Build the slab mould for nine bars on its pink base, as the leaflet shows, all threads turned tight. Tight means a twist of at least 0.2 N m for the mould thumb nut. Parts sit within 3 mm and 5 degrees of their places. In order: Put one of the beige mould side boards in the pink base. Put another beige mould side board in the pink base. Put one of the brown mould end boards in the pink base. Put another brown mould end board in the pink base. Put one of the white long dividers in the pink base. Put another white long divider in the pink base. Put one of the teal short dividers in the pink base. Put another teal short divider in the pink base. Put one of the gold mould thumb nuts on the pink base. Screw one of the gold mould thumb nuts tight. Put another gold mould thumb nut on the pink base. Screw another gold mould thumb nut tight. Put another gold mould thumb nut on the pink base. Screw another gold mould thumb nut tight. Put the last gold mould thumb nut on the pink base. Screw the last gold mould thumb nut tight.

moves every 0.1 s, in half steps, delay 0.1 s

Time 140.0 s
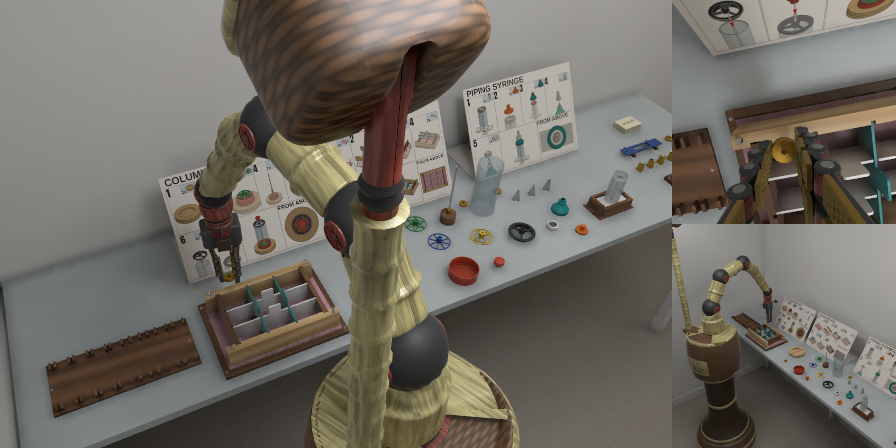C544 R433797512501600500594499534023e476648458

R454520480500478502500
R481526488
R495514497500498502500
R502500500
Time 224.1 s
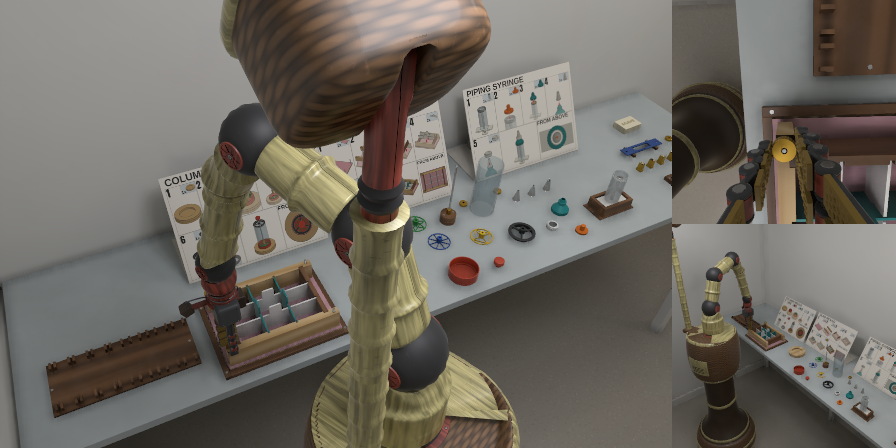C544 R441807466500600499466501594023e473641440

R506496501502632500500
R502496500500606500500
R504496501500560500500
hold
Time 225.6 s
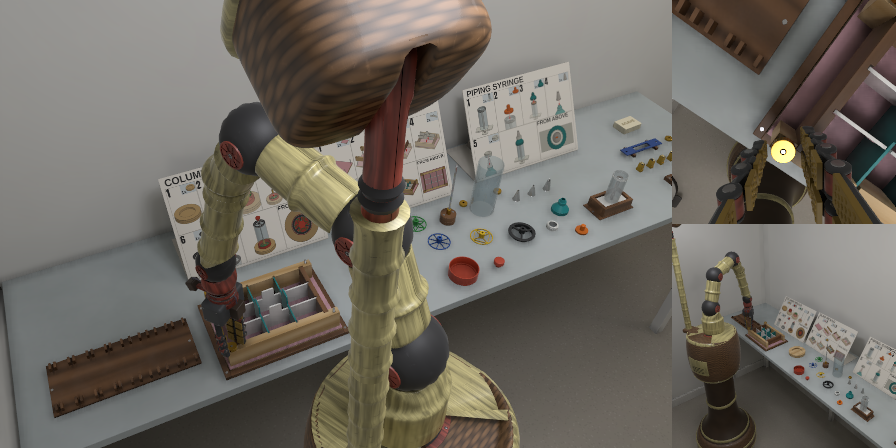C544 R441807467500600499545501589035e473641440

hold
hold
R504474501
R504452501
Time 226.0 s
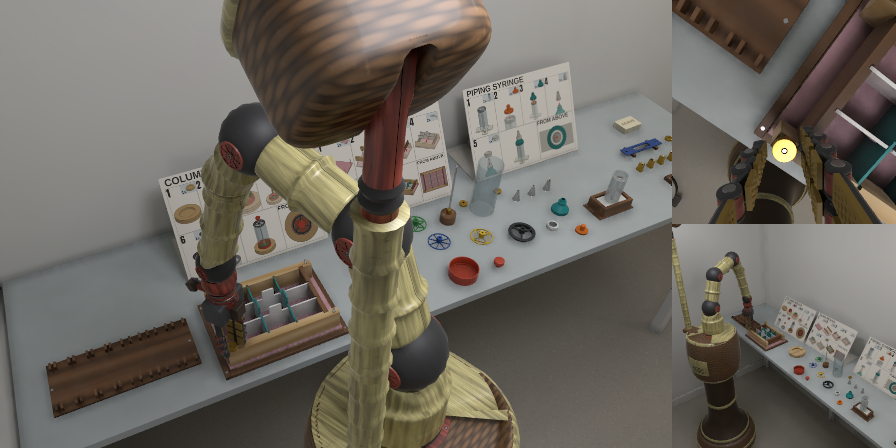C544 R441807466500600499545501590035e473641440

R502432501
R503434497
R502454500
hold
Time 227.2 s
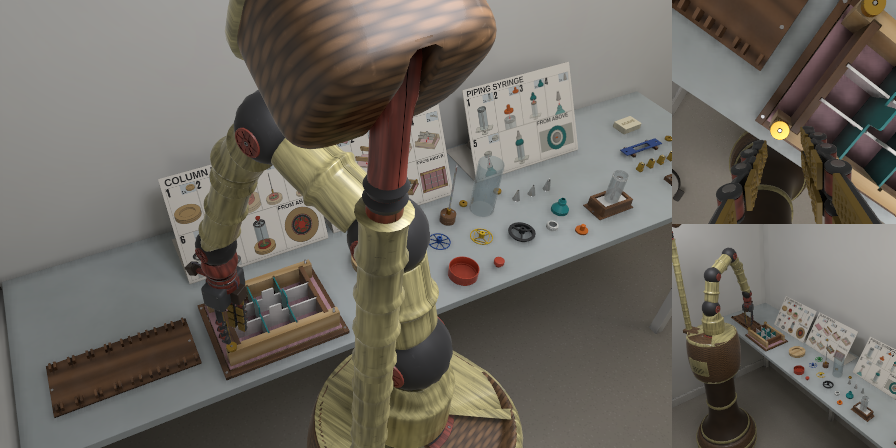C544 R444794467500600500545500590035e481632436

B485467500
B483462500
B480457501
B478452501
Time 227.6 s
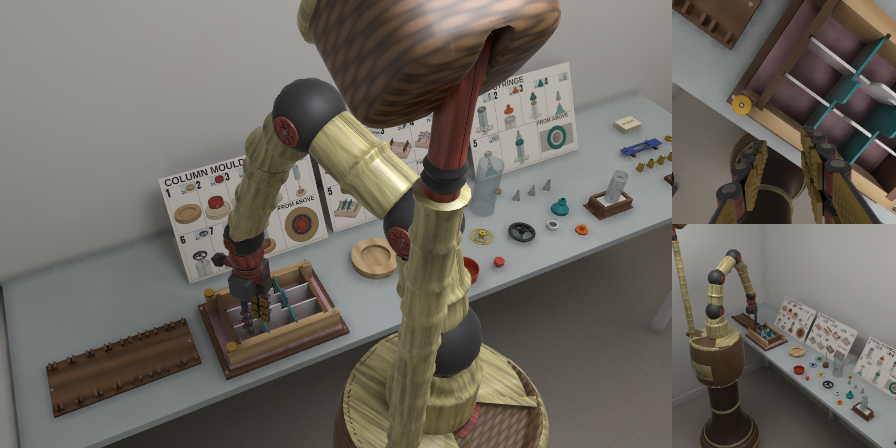C544 R457794474500600499545501589035e494632442

B476448500
B475445500
B473443500
B473442501
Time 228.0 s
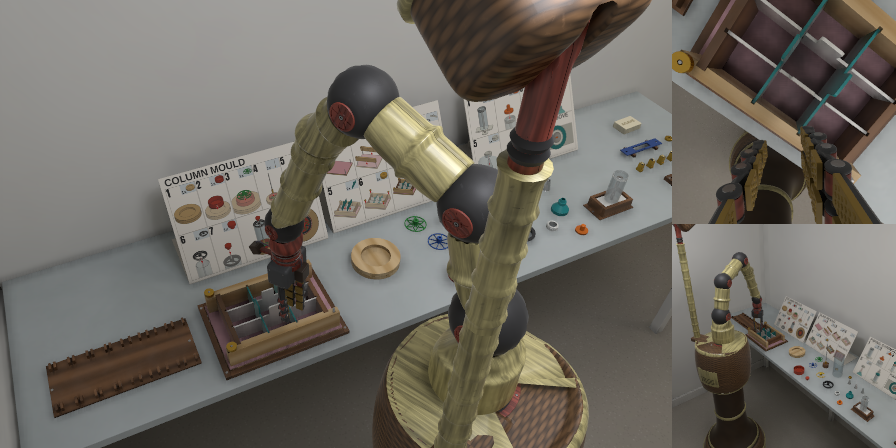C544 R478794484500600499544500590035e513632452

B473441500
B473442500
B473443500
B474445501
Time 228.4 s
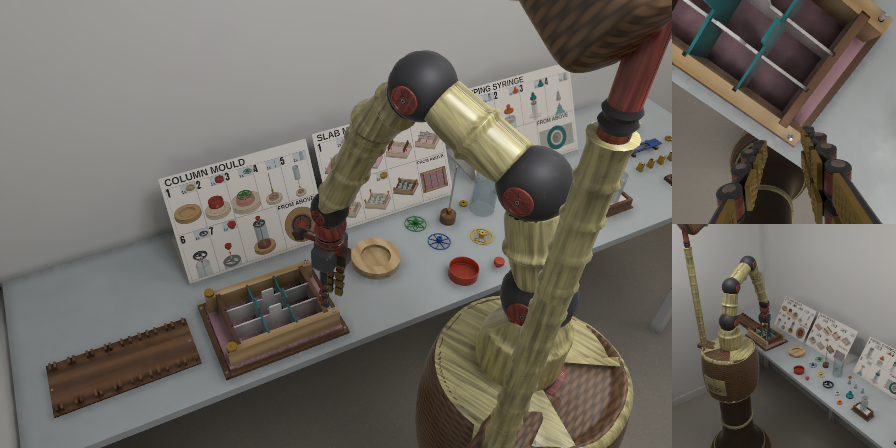C544 R501794495500600499544501590035e536632463

B476448501
B478452500
B480456500
B482461500
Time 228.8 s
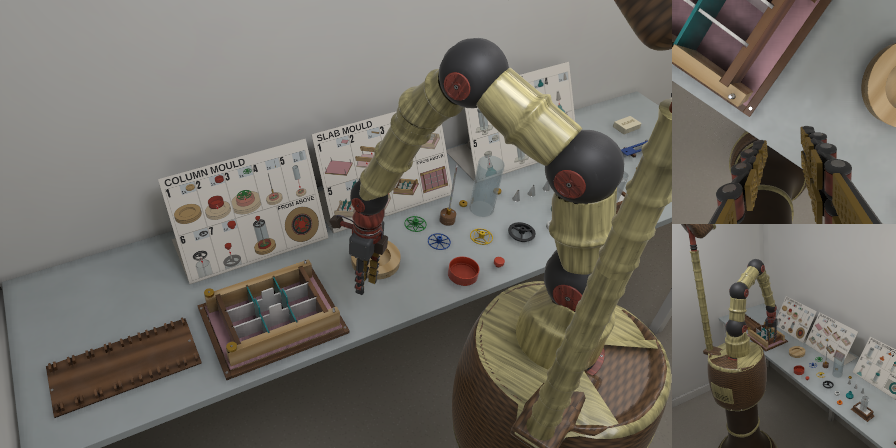C544 R522794505500600499544501590035e557632473

B485467500
B487474500
B491480500
B494487500
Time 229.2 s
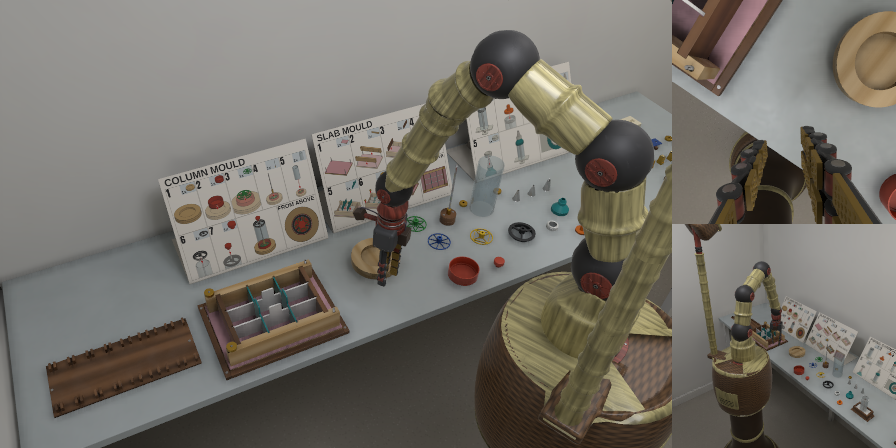C544 R534794511500600499544501590035e571632479

hold
hold
hold
hold
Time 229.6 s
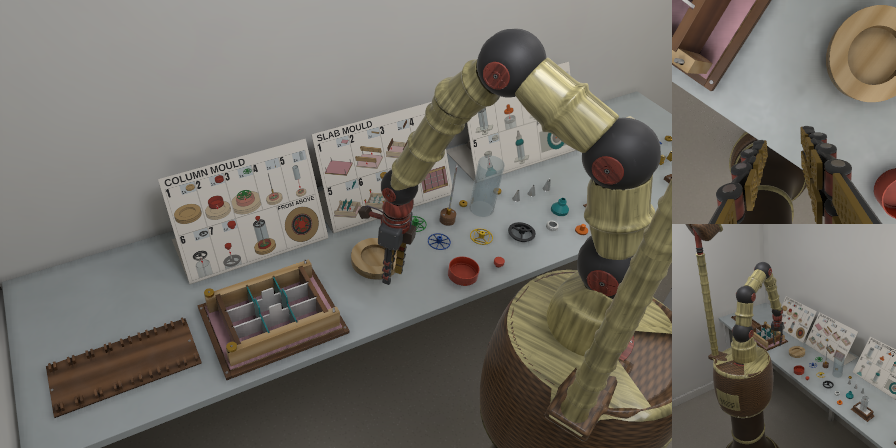C544 R536794512500600499544501590035e574632481

hold
hold
hold
hold
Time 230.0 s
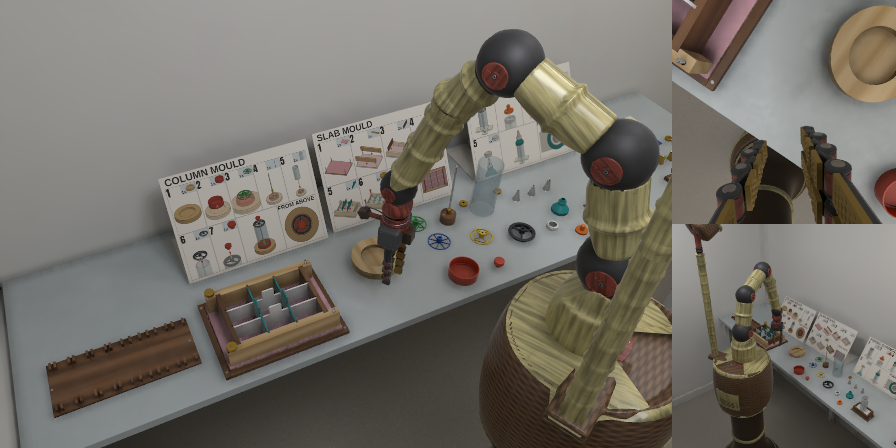C544 R536794511500600499544500590035e574632480

hold
R522498513500498500500
R546498528500494500500
R573500549500486500500
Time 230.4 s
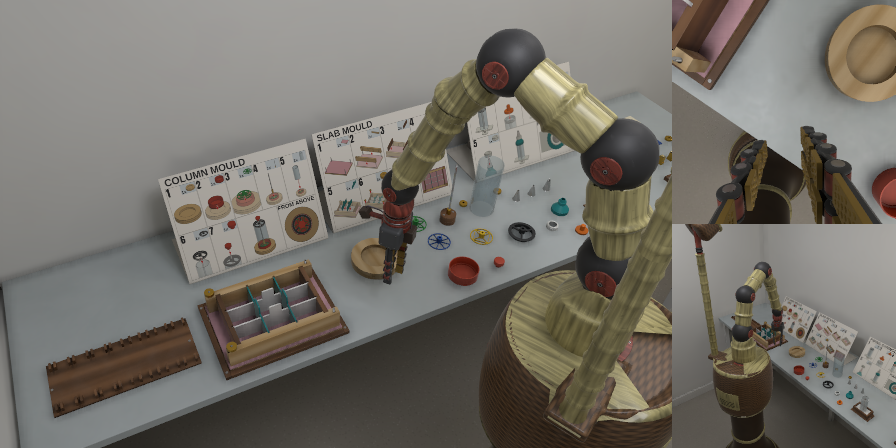C544 R538794513500600499543500590035e575632481

R590500561500474500500
R600500567500460500500
R602500568500448500500
R600500567502442500500
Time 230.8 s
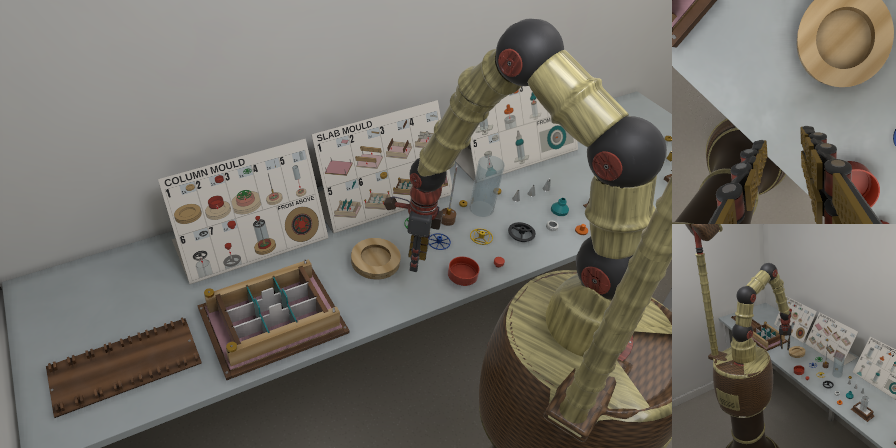C544 R556795525500600498524502597035e584631488

R600500567502440500500
R600500567502440500500
R600502567502440500500
R598500567502440500500
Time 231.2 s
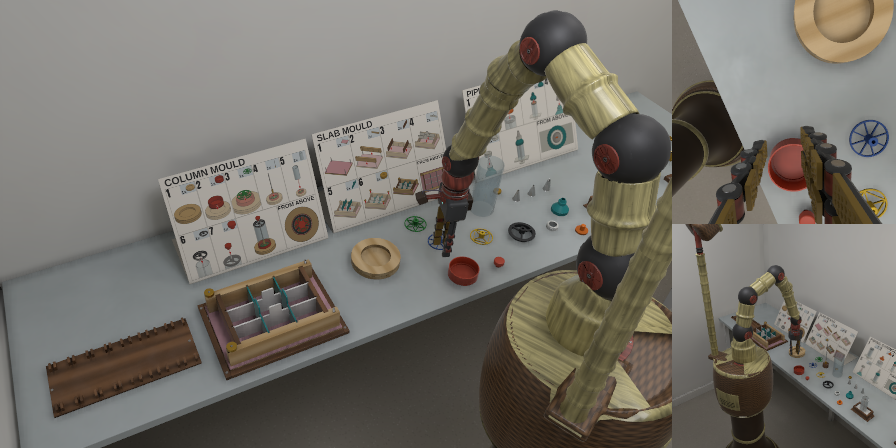C544 R578796540499600498478502597035e598632499

R598500567502440500500
R598500567501440498500
R599502565501440498500
R598500567502440500500
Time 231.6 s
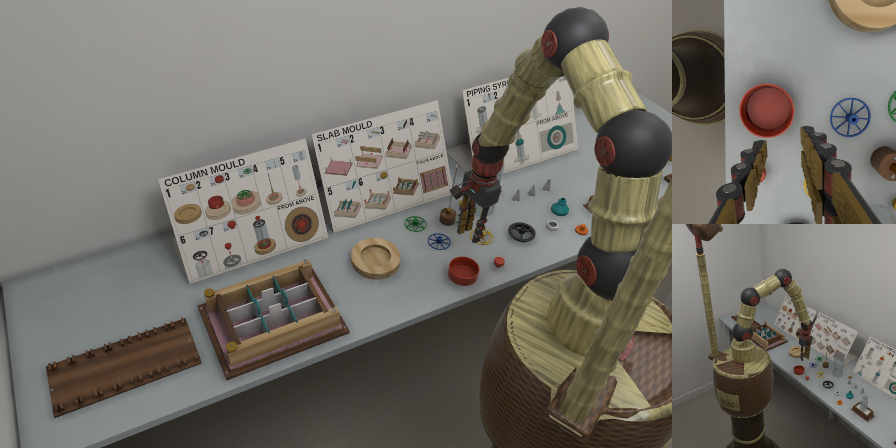C544 R596796552499600498445501583035e607634505

R598500567502440500500
R598498567502440500500
R598500565502440500500
R598500565502440500500
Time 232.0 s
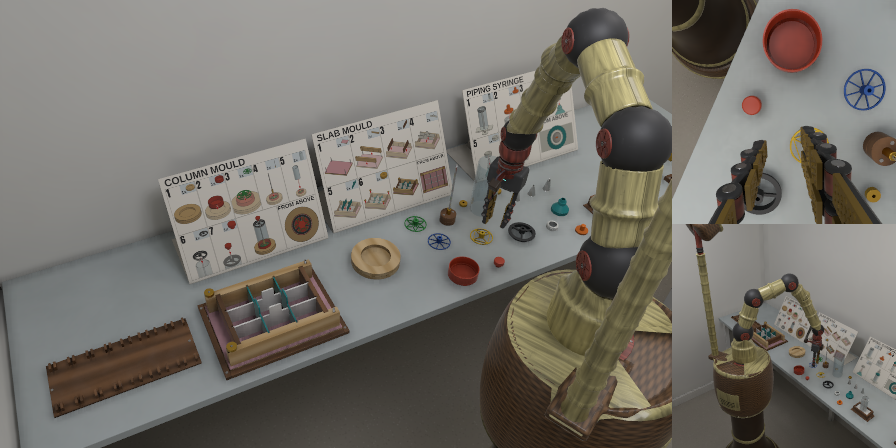C544 R615797565498600497416500554035e619637512

R598500565502440500500
R596498568504440499500
R595500570504440499500
R588502576502440500500
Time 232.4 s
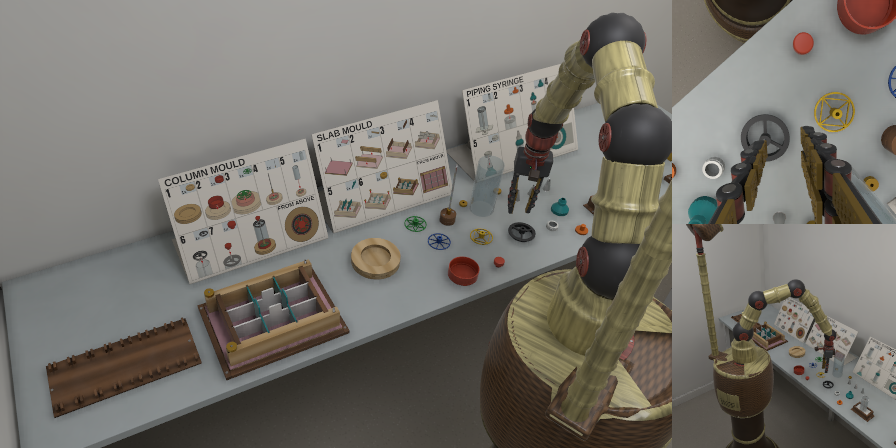C544 R635798579498600497401498515035e631643518

R578502587502440500500
R556504598502440501500
R531504606502440501500
R496506608502440501500
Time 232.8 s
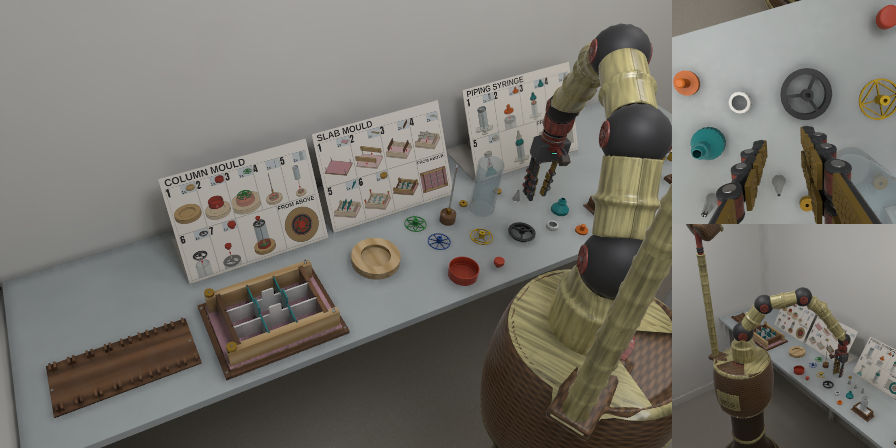C544 R649799597497600497404496473035e639652526

R467506604504442501500
R441506598504444501500
R430508595504446501500
R430524586502456501500
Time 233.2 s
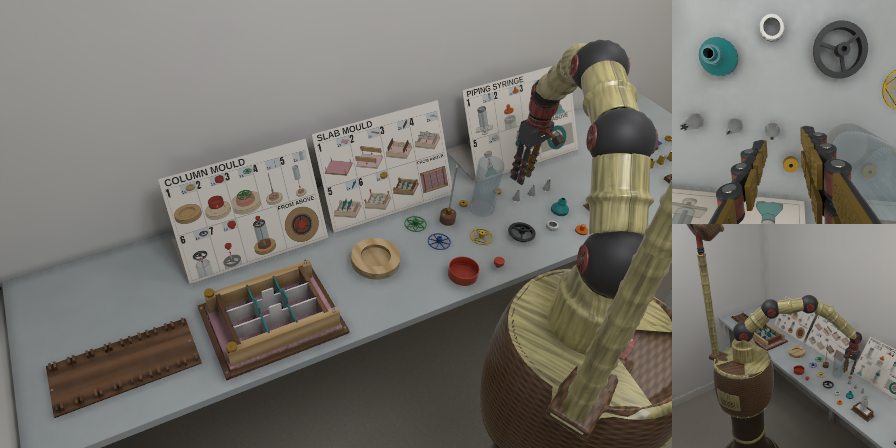C544 R642801619497600496422495438035e637666536

R437542574502470501500
R459556545502486501500
R481556517
R498536499504500501500
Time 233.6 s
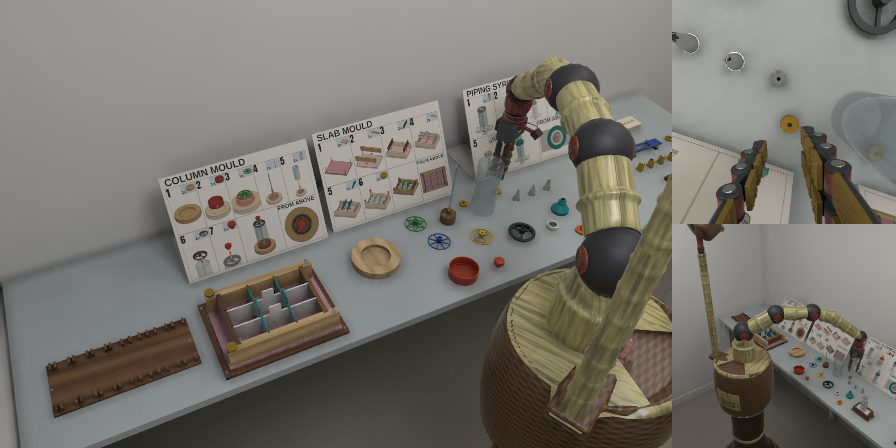C544 R632811632497600495435495424035e630684545

hold
hold
hold
hold
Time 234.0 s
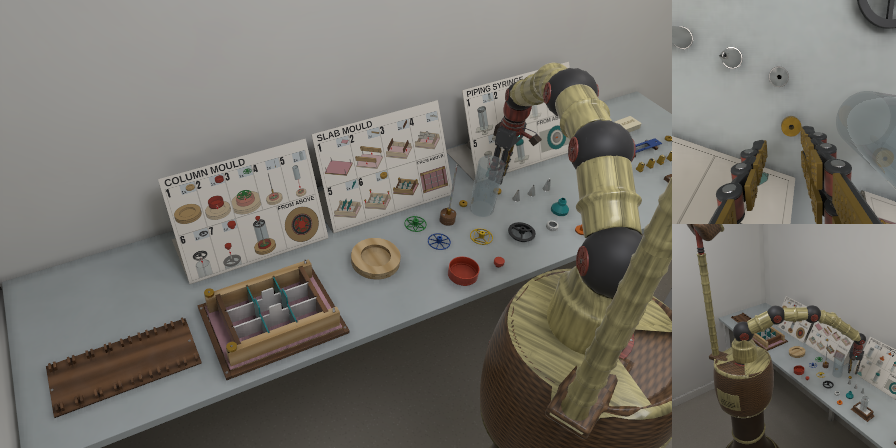C544 R632814632497600497435496424035e630687545

hold
hold
R499494494
R497494495
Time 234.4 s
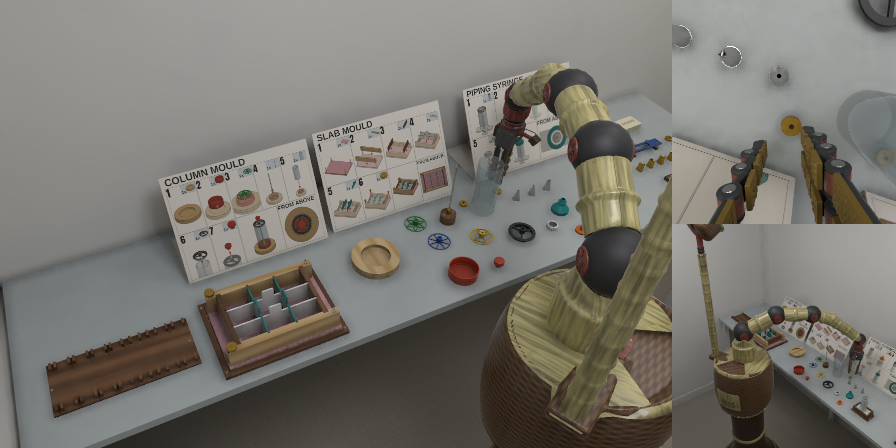C544 R631814632497600497435496424035e630687545

hold
hold
hold
hold
R503508487
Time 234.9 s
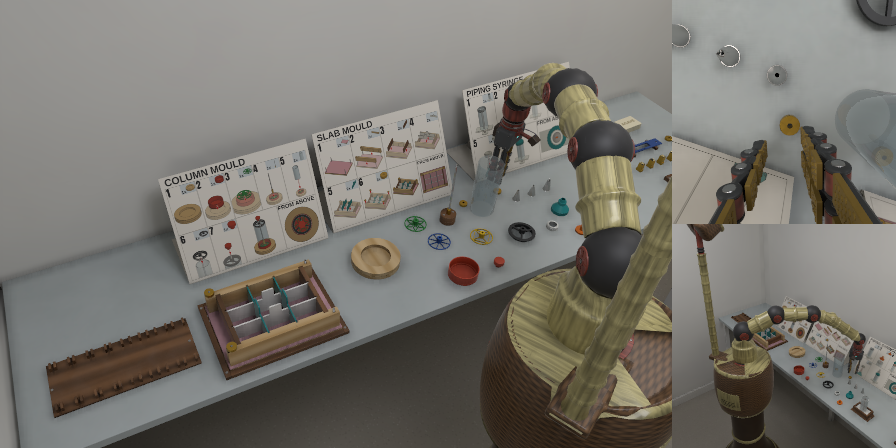C544 R631814632497600497435496424035e630687545

R503522479
R505538476
R502542483501500498500
R501538487
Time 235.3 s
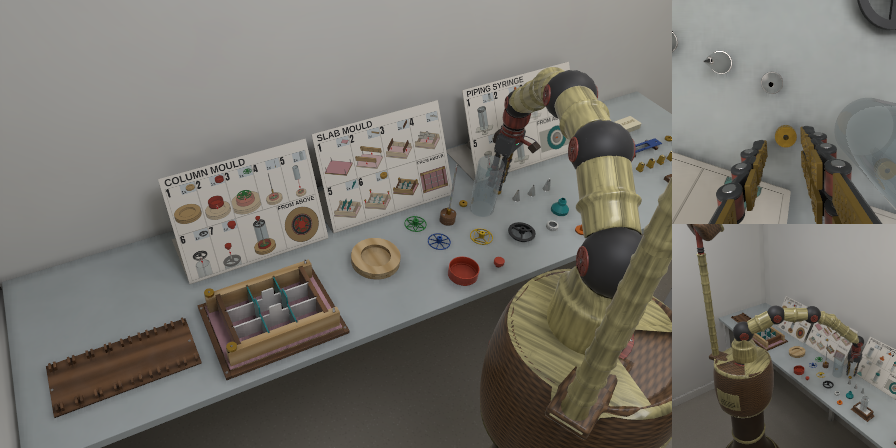C544 R632820629497600497435496424035e630688545

R498526492
R500510498
hold
R501496496
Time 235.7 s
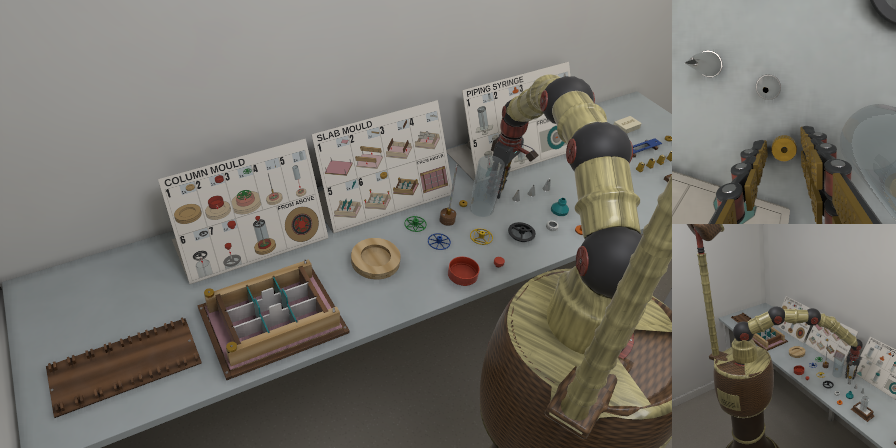C544 R632825628498600497435497424035e630692545

hold
hold
hold
R500496498500500500465
hold
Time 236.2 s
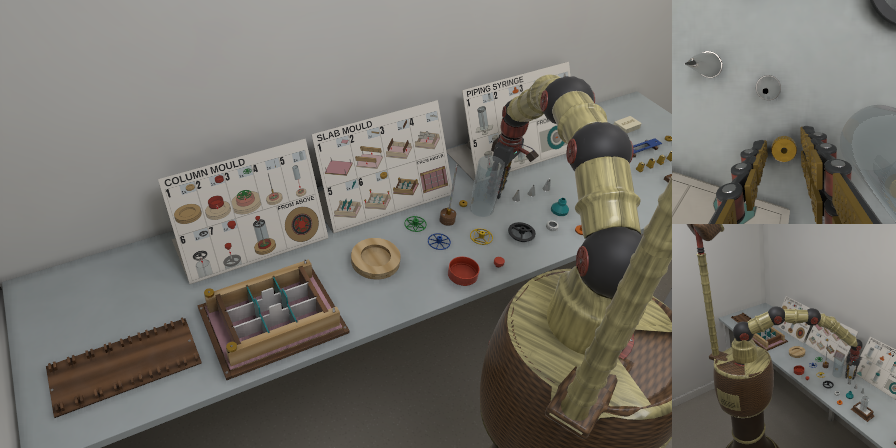C544 R632825628498600497435497424035e630692545

hold
hold
hold
hold
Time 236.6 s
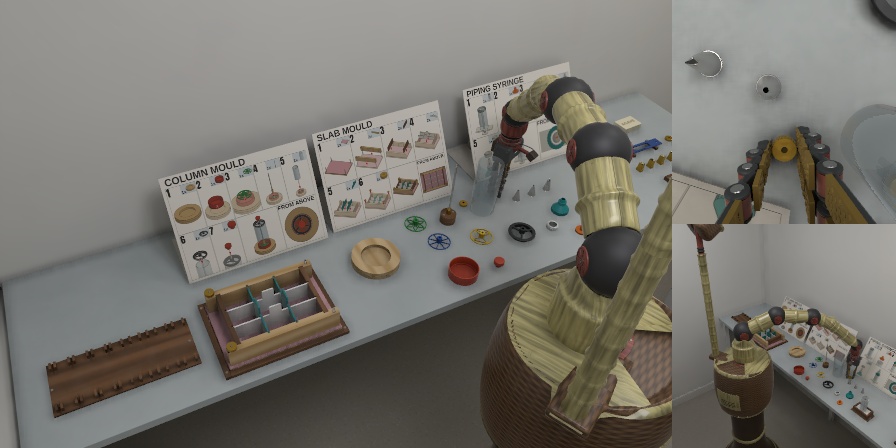C544 R632825628498600497435497424024e630692545

hold
hold
hold
hold
